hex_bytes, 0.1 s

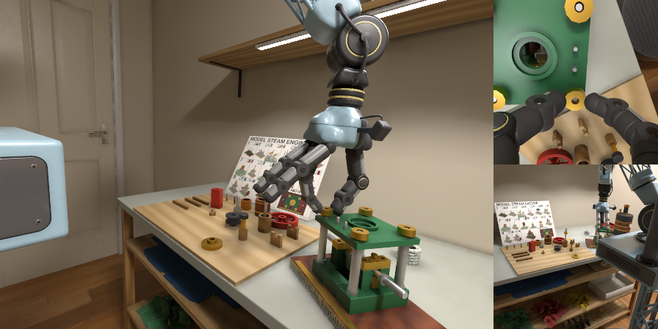R 157 130 436, -8 100 -2, -97 -9 -22, 19, tips 0 -23 176, 30 126 155, 0 20 177, -30 126 156. Camera 1096, 1 15 99, 100 -5 0

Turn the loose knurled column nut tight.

800800800800800800F9180072884680080080080080E80D800800800
